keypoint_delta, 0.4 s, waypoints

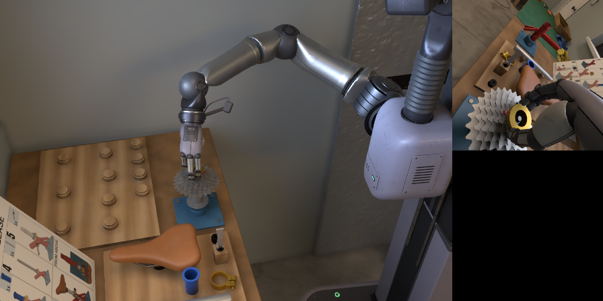R -77 883 952, 0 100 2, -9 2 -100, 34, tips 11 17 104, 20 62 105, 6 65 105, -8 34 51. Base. Camera 1044, 0 65 76, 100 1 0

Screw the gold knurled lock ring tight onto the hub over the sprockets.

R500502499528501465472499531t504512498i499496499m499492499r500501497 B501500500
